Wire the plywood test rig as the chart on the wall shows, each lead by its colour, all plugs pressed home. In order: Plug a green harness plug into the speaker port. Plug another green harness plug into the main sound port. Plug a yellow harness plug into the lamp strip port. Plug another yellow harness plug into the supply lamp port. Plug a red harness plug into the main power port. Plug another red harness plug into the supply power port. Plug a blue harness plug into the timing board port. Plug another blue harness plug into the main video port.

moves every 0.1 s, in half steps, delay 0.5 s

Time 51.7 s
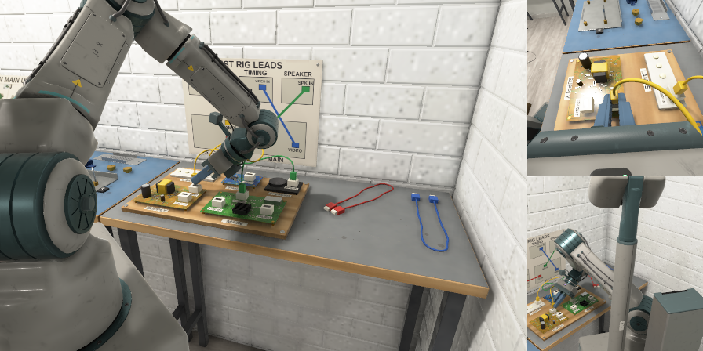C524 R458587445426564523530500595010e440490410

R503524499
R502502501501500498500
R502502501499500497500
hold
hold
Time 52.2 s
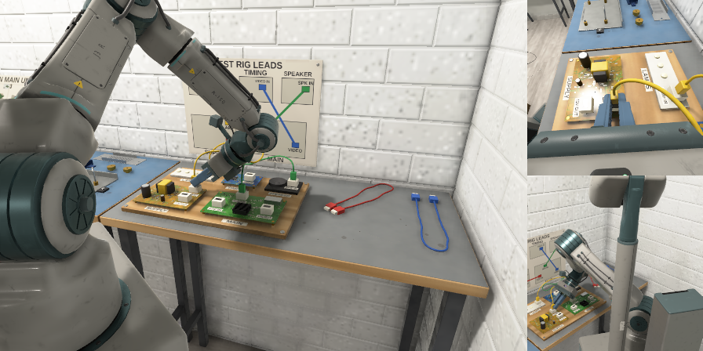C524 R457588445425562524530499595010e440491410

hold
hold
hold
hold
hold
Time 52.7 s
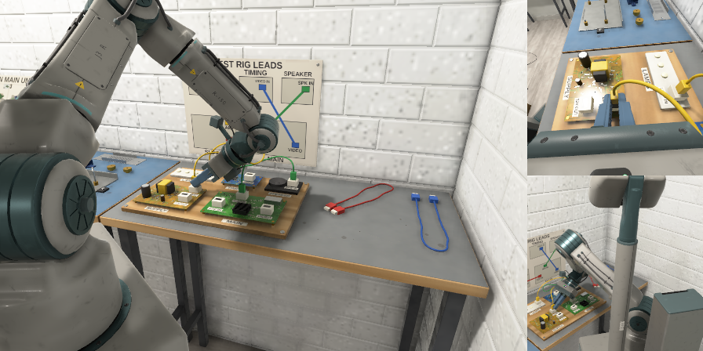C524 R457588445425562523529500596010e441491410

R500500500500500500500
hold
hold
hold
R500500500500500500510
